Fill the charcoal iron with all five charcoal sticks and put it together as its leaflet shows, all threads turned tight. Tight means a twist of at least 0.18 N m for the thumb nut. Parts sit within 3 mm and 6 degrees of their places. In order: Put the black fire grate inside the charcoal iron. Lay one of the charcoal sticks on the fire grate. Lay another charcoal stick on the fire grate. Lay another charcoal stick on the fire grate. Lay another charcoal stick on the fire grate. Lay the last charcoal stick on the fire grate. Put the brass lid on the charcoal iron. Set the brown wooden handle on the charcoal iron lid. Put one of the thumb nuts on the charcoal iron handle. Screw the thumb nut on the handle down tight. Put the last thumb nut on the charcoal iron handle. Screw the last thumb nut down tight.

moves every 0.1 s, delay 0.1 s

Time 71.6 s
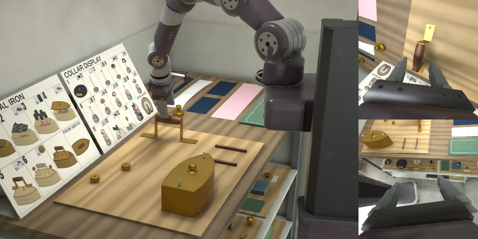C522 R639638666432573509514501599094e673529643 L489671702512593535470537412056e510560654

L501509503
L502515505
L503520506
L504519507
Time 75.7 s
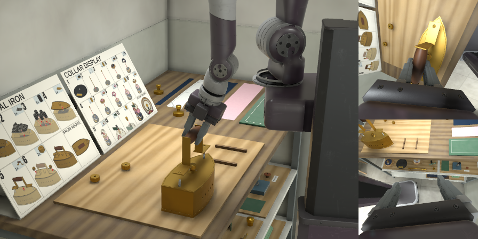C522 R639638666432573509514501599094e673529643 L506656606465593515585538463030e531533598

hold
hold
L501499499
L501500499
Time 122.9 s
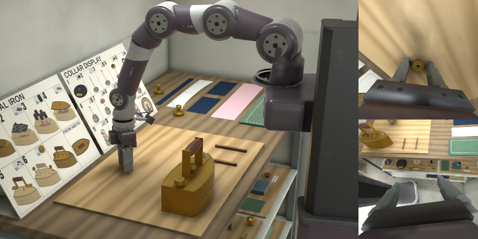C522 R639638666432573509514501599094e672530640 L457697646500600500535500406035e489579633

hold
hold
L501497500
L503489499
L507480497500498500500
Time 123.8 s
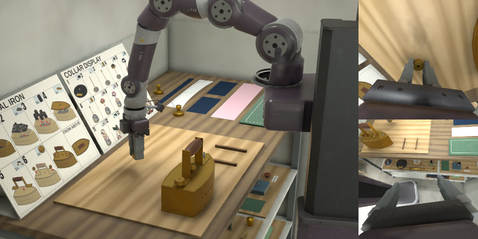C522 R639638666432573509514501599094e672530640 L469685642500600501548501412026e492565633

L555475481499475499500
Re499500500 L556477480499474499500e514469498
L556478480500474499500e514473497
L556479481500475500500e516477497
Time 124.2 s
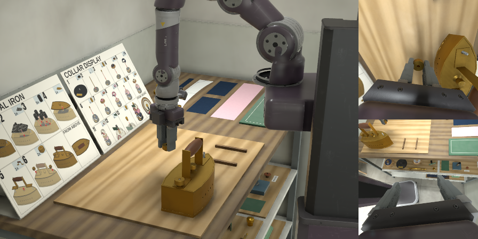C522 R639638666432573509514501599094e672530640 L492674634500600500577500436026e499549631

L553483482500480499500e515484498
L546488484500485499500e510491500
L533496488500491499500e504501502
L520503492e499507503
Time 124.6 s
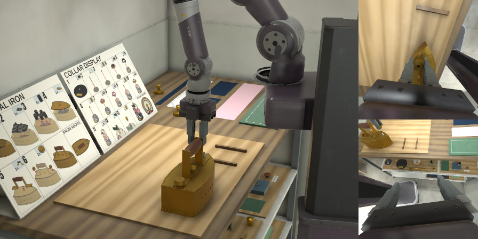C522 R639638666432573509514501599094e672530641 L513668627499600500591501459026e505542630

L508504496500499500500e498506502
L502501499e500502501
Le500500501
hold
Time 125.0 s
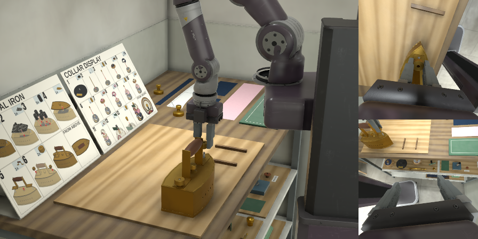C522 R639638666433573509514501599094e672530641 L516669626500600500592500461026e505544631

hold
L501501499
L501503499
L501504499
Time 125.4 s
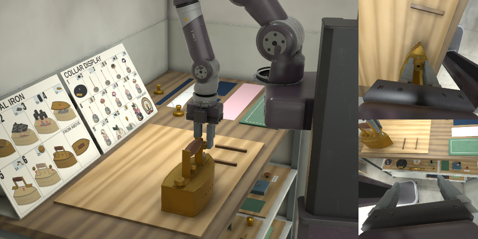C522 R639638666432573509514501599094e672530641 L516670626500600500592500461026e505544631

L501504500500500500500
L501504500
L501504499
L501504499
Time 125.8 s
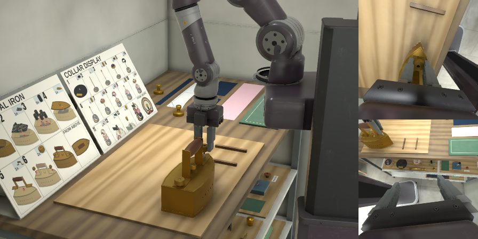C522 R639638666432573509514501599094e672530641 L516672626500600500592500461026e504547632

L501504499
L501504499
L501504499
L501504499
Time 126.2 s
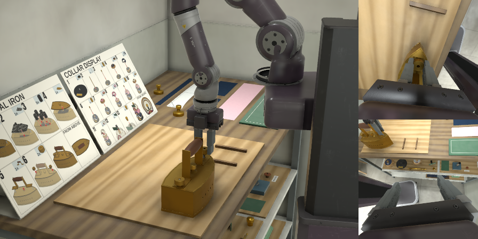C522 R639638666432573509514501599094e672530641 L516675626500600500592500461026e503549633

L501503499
hold
L501500499
L501499499
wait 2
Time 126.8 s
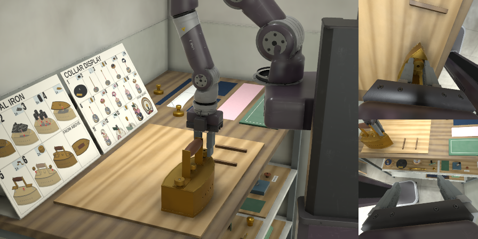C522 R639638666432573509514501599094e672530641 L516676626500600500592500461026e502551633

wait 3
L501499499500513500500
L501499499500528500500
L501499499500540500500
L501499499500548500500
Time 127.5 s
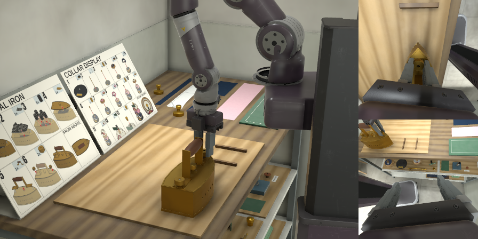C522 R639638666432573509514501599094e672530641 L516676626500600500577500437026e502551633

L501499499500552500500
L501499499500553500500
L501499499500553500500
L500499499500552500500
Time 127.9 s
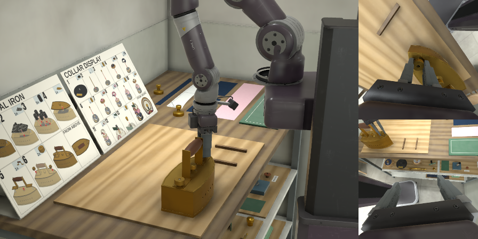C522 R639638666432573509514501599094e672530641 L516676626499600500510500401026e502551633

L500499499500553500500
L500499500500553500500
L500499500500552500500
L500499500501552500500
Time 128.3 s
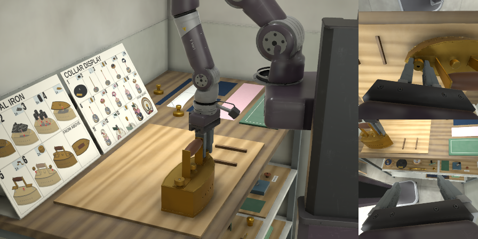C522 R639638666432573509514501599094e672530641 L516676626499600500436499423026e503551633

L501499500501553500500
L501499500500553500500
L501499500500553499500
L501499500501553499500
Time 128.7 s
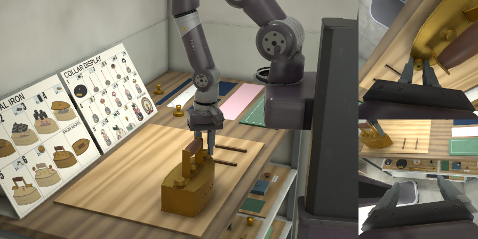C522 R639638666432573509514501599094e672530641 L516676626499600500400499492026e503551633

Re500500499 L501499500501553499500e496501500
L501499500501553500500
L501499500501553500500
L501499500500553500500
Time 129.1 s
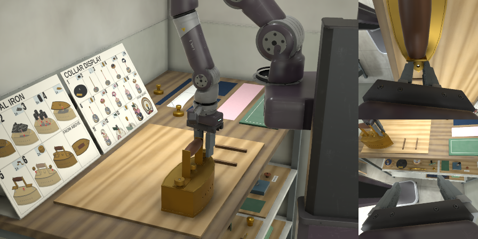C522 R639638666432573509514501599094e672530641 L516676626500600500425499566026e502551633

L501499500500553500500
L501499500501551499500
L501499500501544499500
L501499500500534500500
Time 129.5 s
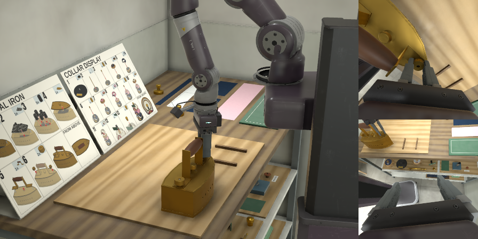C522 R639638666432573509514501599094e672530640 L516676626500600500492500600026e502551633

L501499500500519500500
L501499500501507500500
hold
hold
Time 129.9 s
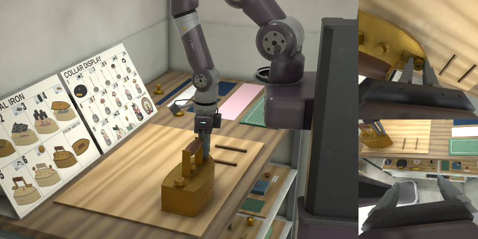C522 R639638666432573509514501599094e672530640 L516676626500600500516500599026e502551633

L501499500500500500500
hold
hold
hold
L501499500500486500510
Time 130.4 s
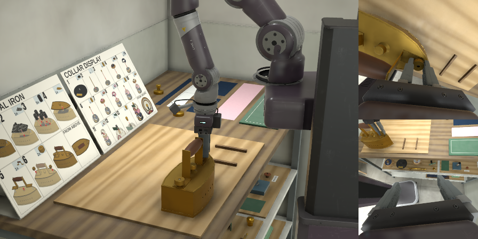C522 R639638666432573509514501599094e672530640 L516676626500600500517500599026e503551633

L501499500500471500508
L501500500500459500500
L501500499500451500500
L501499499500447500500
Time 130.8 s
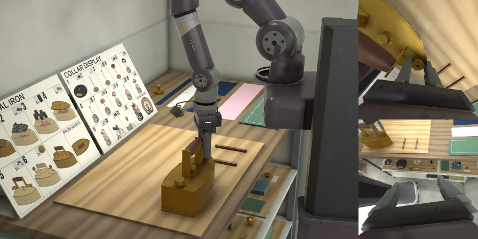C522 R639638666432573509514501599094e672530640 L516676627500600500479500598034e503551633

L501499499500446500500
L501499499500447500500
L500499499500447500500
L500499499500447500500
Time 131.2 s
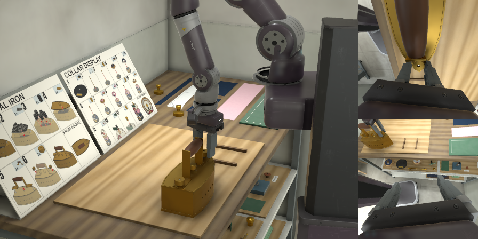C522 R639638666432573509514501599094e672530641 L517676626500600501415500553034e503551633

L501499499500447500500
L501499500500447500500
L501500500499447500500
L501500499499447500500
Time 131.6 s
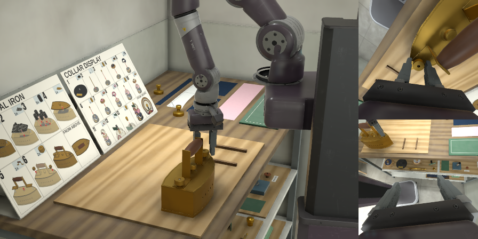C522 R639638666432573509514501599094e672530640 L517676627499600501403500475034e503551633

L501499499500447500500
L500499499500447500500
Re500500499 L500499499500446500500e497500501
L501499499500446500500
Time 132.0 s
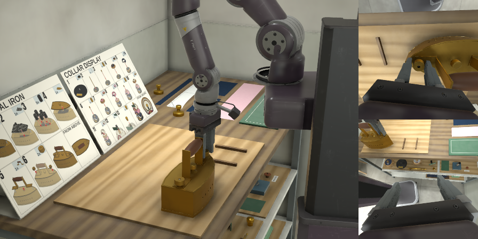C522 R639638666432573509514501599094e672530640 L517676627500600500451500413034e503551633

L501499499500447500500
L500499499500447500500
L500499499500447501500
L501499499500447501500
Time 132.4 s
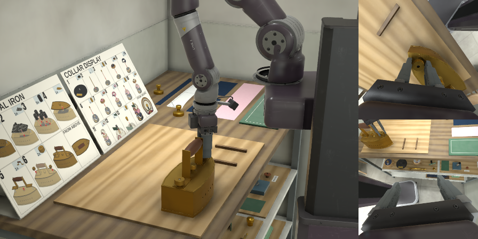C522 R639638666432573509514501599094e672530640 L516676626500600500529500404034e503551633

L501499500500447500500
L501500500500447500500
L501500499500447500500
L501499499500446500500
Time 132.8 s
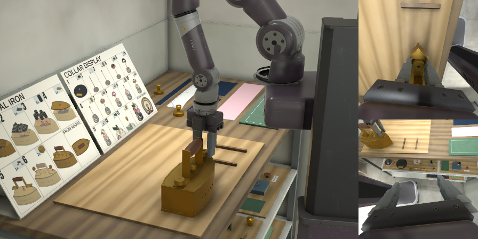C522 R639638666432573509514501599094e672530640 L517676627500600500589500454034e503551633

L501499499500446500500
L501499499500447500500
L500499499500449500500
L500499499500455500500
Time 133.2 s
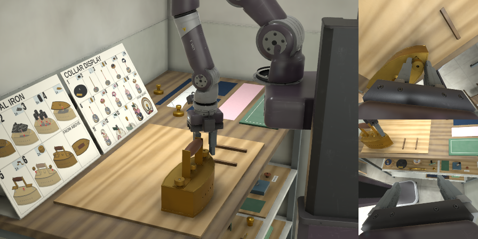C522 R639638666432573509514501599094e672530640 L517676626500600500594500533034e503551633

L501499499500465500500
L501499500500481500500
hold
hold
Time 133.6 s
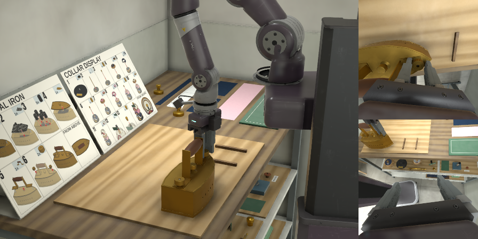C522 R639638666432573509514501599094e672530640 L517676626501600501566499575034e503551632

hold
Re500500499 L501499499500513500483e497501502
L501499499500528501500
L501500499500541500500
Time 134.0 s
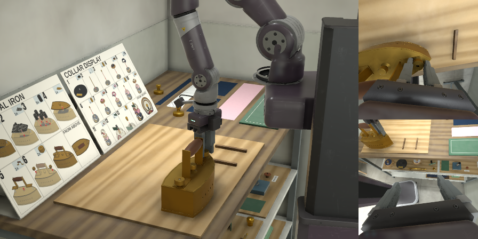C522 R639638666432573509514501599094e672530640 L516676627500600500575500566026e503551633

L502500499500550500500
L501500499500553500500
L501500499500553500500
L501500499501554500500
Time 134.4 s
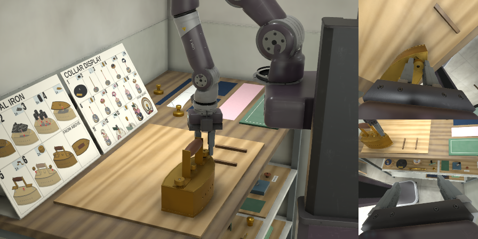C522 R639638666432573509514501599094e672530640 L516676627500600500600500499026e503551633

L501500499501554499500
L501500499500553500500
L501500499500553500500
L501500499500553499500
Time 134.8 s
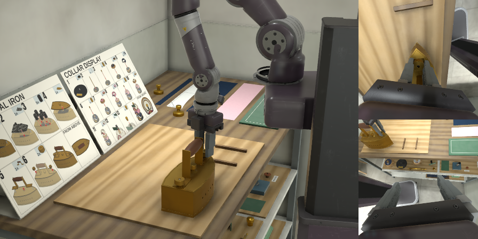C522 R639638666432573509514501599094e672530640 L517676627499600500568500427026e503551633

L501500499500554499500
L500500499500554500500
L500500499500554500500
L500500499500553499500
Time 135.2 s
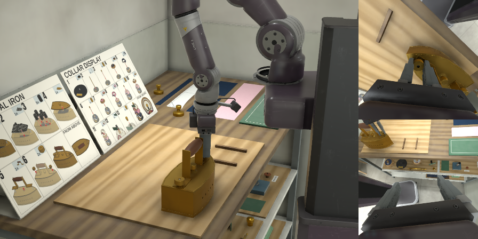C522 R639638666432573509514501599094e672530640 L517676626499600500494500400026e503551633

L500500500500553499500
L500500500501553500500
Re500500499 L500500500501554500500e496502500
L501500500500553500500
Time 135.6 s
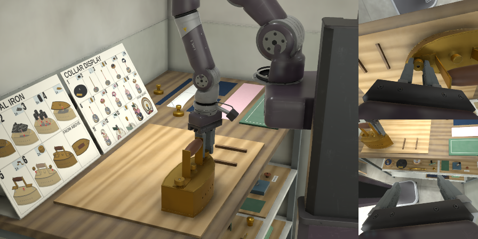C522 R639638666432573509514501599094e672530640 L517676626499600500424500436026e503551633

L501500500500553500500
L501500500501553499500
L501500500501554499500
L501500500500554500500
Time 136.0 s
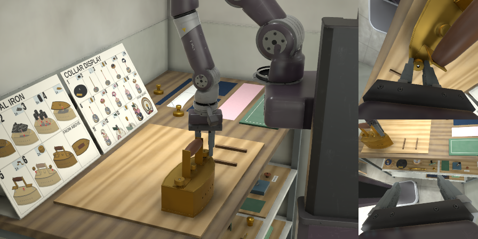C522 R639638666432573509514501599094e672530640 L516676626499600501401499510026e502551633

L501500500500554500500
L501500500500554500500
L501500500501553500500
L502500500501553499500
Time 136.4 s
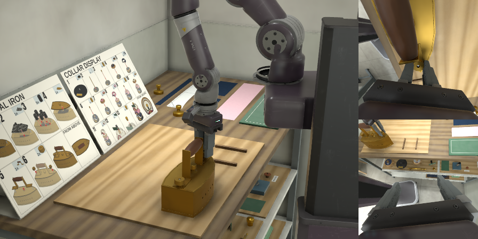C522 R639638666432573509514501599094e672530640 L516676626499600500439499579026e503551633

L502500500500552500500
L502500500500545500500
L502500500500534499500
L502500500500519499500
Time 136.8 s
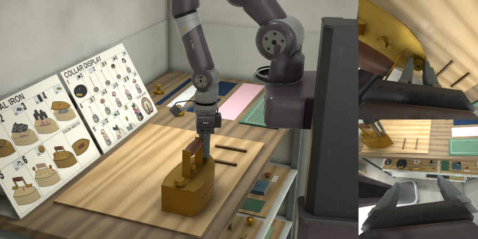C522 R639638666432573509514501599094e672530640 L516676626500600500506500600026e503551633

L502500499500507500500
hold
hold
L501499499500500500500
hold
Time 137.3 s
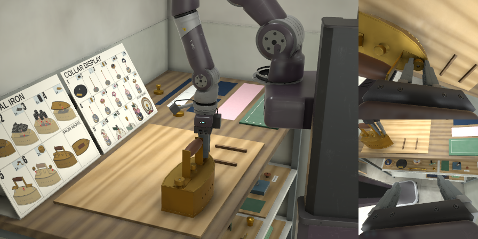C522 R639638666432573509514501599094e672530640 L516676626500600500518500598026e503551633

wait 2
L501500499500485500510
L502500499500470500508
L501500500500459500500
L500499500500451500500
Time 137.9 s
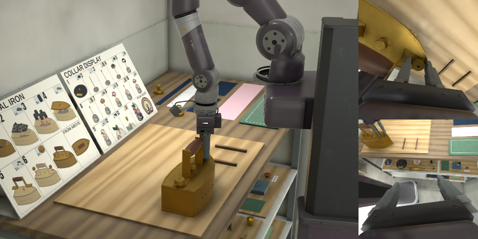C522 R639638666432573509514501599094e672530640 L517676626500600500496500600034e503551633

L500499499500448500500
L501499499500447500500
L501499499500447500500
L501499500500446500500
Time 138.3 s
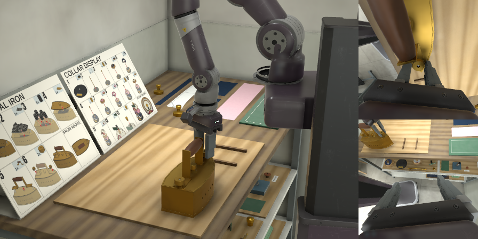C522 R639638666432573509514501599094e672530640 L517676626500600500428500569034e503551632

L500500500500447500500
L500500499500446500500
L501499499500446500500
L501499499500446500500
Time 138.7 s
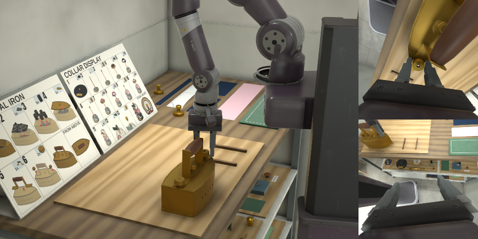C522 R639638666432573509514501599094e672530640 L516677626500600501400500496034e503551632

L501499499500447500500
L501499499500447500500
L501499499500447500500
L500499499500446500500
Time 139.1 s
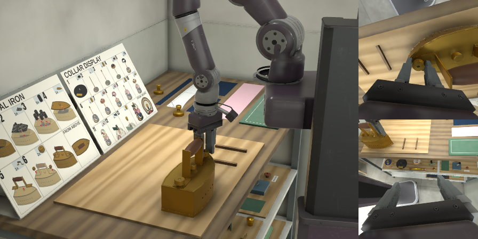C522 R639638666432573509514501599094e672530640 L517676626499600500434500425034e504551633

Re500500499 L500499499500446500500e497501502
L501500499500446500500
L501500499500447500500
L501499499500447500500
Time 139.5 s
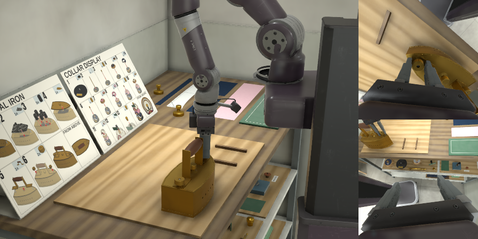C522 R639638666432573509514501599094e672530640 L517676626499600500509500400034e503551633

L500499500500447500500
L500499500500447500500
L501499499500447500500
L501499499500447500500
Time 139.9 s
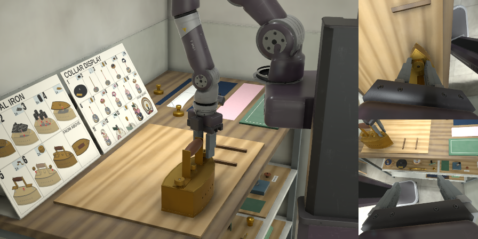C522 R639638666432573509514501599094e672530640 L516676627500600500578500438034e503551633

L501499499500446500500
L501499499500446500500
L500499499500446500500
L500499500500448501500
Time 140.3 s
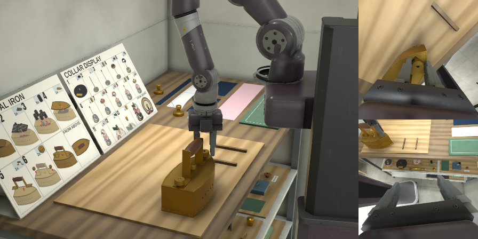C522 R639638666432573509514501599094e672530640 L517676626501600500599499514034e503551632

L501500500500456501500
L501500499500466500500
L501499499500481500500
L501499499500494500500
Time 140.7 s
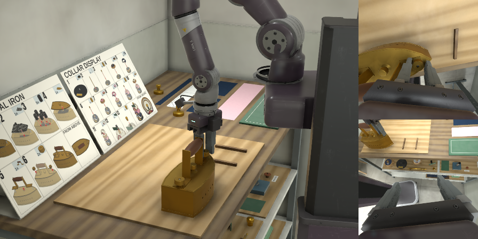C522 R639638666432573509514501599094e672530640 L517677626500600501569500572034e503551632

hold
hold
L501499499500514500483
L501499499500529500500
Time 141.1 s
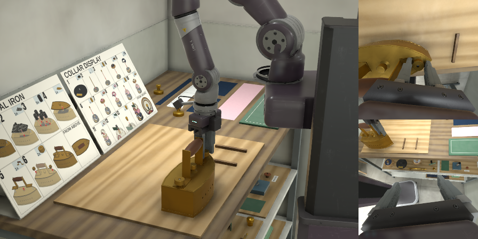C522 R639638666432573509514501599094e672530640 L517676626500600501565500576034e503551632

L501499499500541500500
L501499500500549500500
L501499500500552500500
L501499500500553500500
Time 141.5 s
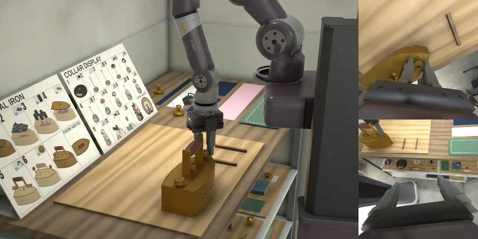C522 R639638666432573509514501599094e672530640 L516676626500600500596500528026e504551633

Re500500499 L501499500500554500500e497501501
L501499500501553500500
L501499500501553499500
L501499500501554499500
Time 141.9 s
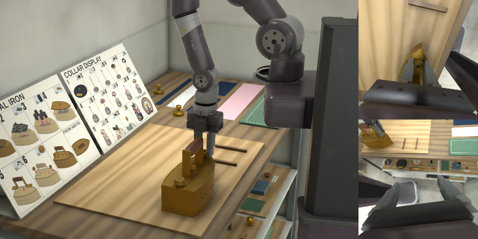C522 R639638666432573509514501599094e672530639 L516677626500600500587500451026e503551633

L501499500500553500500
L501499500500553500500
L501499500501554500500
L501499499501554500500
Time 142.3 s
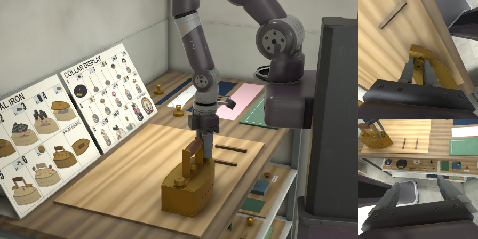C522 R639638666432573509514501599094e672530639 L516677626499600500525500403026e503551633

L501499499500553499500
L501499499500554499500
L501499499501554500500
L501499499501553500500
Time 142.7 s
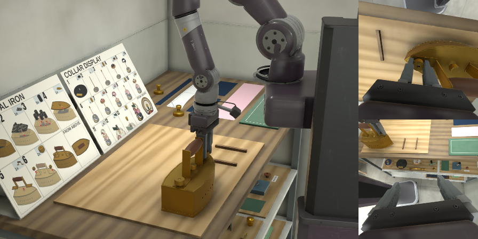C522 R639638666432573509514501599094e672530639 L516677626499600500446499416026e504551633

L501499499500553499500
L501499499500554499500
L501499499501554500500
Re500500499 L501499499501553500500e496501500
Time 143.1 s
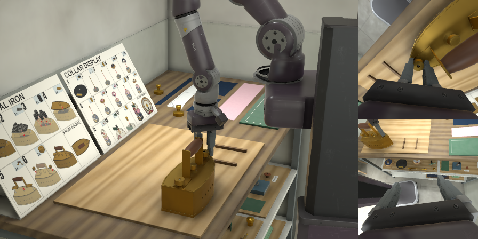C522 R639638666432573509514501599094e672530639 L516677627499600500402499481026e504551633

L501499499500553500500
L501500499500553500500
L501500499500554500500
L501500499500554500500
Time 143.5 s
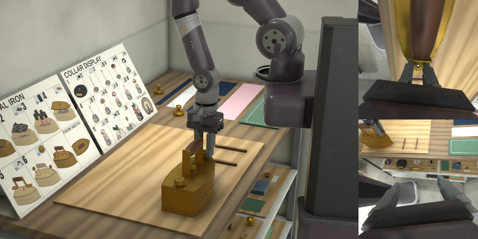C522 R639638666432573509514501599094e672530639 L517677627499600501418499558026e503552633

L501500499500554499500
L501500499500551499500
L501500499500544500500
L501500499500535500500
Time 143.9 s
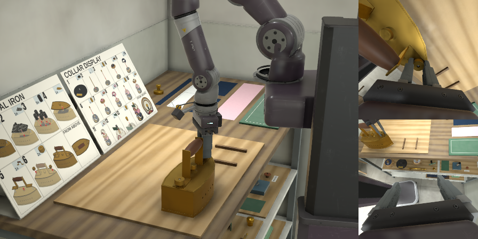C522 R639638666432573509514501599094e672530639 L517677626500600500484500599026e503552633

L501499499500520500500
hold
hold
L501499500500486500510
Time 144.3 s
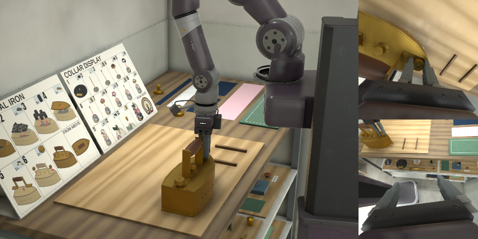C522 R639638666432573509514501599094e672530639 L517677626500600500517500598026e503551633

L501499500500471500508
L500499499500459500500
L500500499500451500500
L500500499500448500500
